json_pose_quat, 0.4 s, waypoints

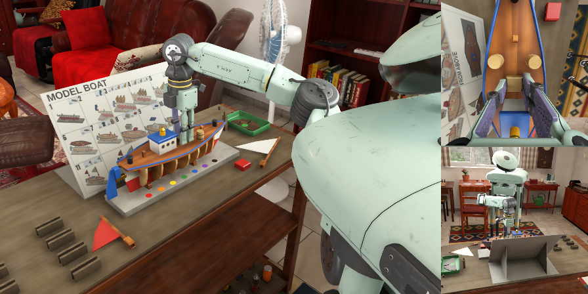R 793 152 148, 0 0 -100, -91 -41 0, 29. Base. Camera -100 396 653, 80 -33 -51, -37 -93 2
{"arm": {"position": [0.793, 0.152, 0.148], "rotation": [0.002, -0.839, 0.545, 0.000], "gripper": 0.029}, "base": [0.000, 0.000, 0.000]}

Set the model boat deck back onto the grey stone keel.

{"arm": {"position": [0.793, 0.152, 0.145], "rotation": [0.003, -0.839, 0.545, 0.001], "gripper": 0.000}}
